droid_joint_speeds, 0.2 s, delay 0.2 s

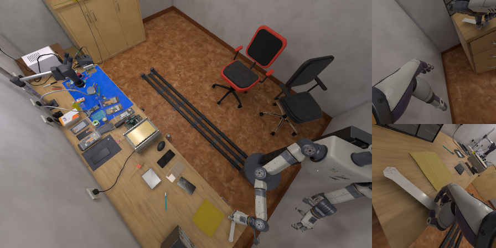R joints 44 19 -32 62 -4 -95 88, 658 -346 12, 0 -1 -100, 26 -97 1, 13, tips 17 27 107, 17 66 108, 7 44 68, -10 41 60, -21 40 54. L joints 25 -5 -43 120 -13 -114 36, 451 -17 159, 0 0 -100, -100 0 0, 96, tips 15 12 123, 21 -106 124, 4 -106 125, -13 -107 122, -28 -104 102. Torso joints 672. Base. Camera 707 -851 1275, -39 -14 -91, -49 87 7

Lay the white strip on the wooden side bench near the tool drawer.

[0.00, 0.00, 0.00, -0.01, 0.00, 0.01, 0.01, 1.00, 0.000, 0.000, 0.000, 0.000, 0.000, 0.000, 0.000, 0.000, 0.000, 0.000, 0.000, 0.000, 0.000, 0.000, 0.000, 0.00, 0.00, 0.00, 0.00, 0.00, 0.00, 0.00, 0.00, 0.000, 0.000, 0.000, 0.000, 0.000, 0.000, 0.000, 0.000, 0.000, 0.000, 0.000, 0.000, 0.000, 0.000, 0.000, 0.000, 0.000, 0.000, 0.00]
